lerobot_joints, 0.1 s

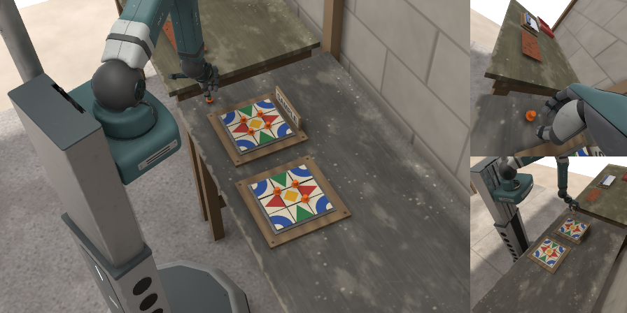R joints -29 63 116 -36 -2, 470 240 67, 1 -2 -100, 86 50 0, 25, tips 15 27 124, 24 67 125, 6 67 125. Torso joints 846. Base. Camera -341 -928 1340, 40 53 -75, 74 -67 -7
{"j1.pos": -28.6, "j2.pos": 63.2, "j3.pos": 116.0, "j4.pos": -36.3, "j5.pos": -2.1, "grip.pos": 26, "thumb_x.pos": 14.6, "thumb_y.pos": 26.9, "thumb_z.pos": 123.9, "index_x.pos": 23.8, "index_y.pos": 67.2, "index_z.pos": 125.2, "middle_x.pos": 6.2, "middle_y.pos": 67.3, "middle_z.pos": 125.0, "t1.pos": 846.4, "forward.pos": 0.0, "left.pos": 0.0, "turn_left.pos": 0.0}

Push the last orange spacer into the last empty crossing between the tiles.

{"j1.pos": -29.4, "j2.pos": 64.5, "j3.pos": 114.4, "j4.pos": -35.9, "j5.pos": -1.6, "grip.pos": 27, "thumb_x.pos": 14.6, "thumb_y.pos": 27.0, "thumb_z.pos": 123.9, "index_x.pos": 23.6, "index_y.pos": 68.0, "index_z.pos": 125.1, "middle_x.pos": 6.2, "middle_y.pos": 67.9, "middle_z.pos": 124.5, "t1.pos": 846.4, "forward.pos": 0.0, "left.pos": 0.0, "turn_left.pos": 0.0}
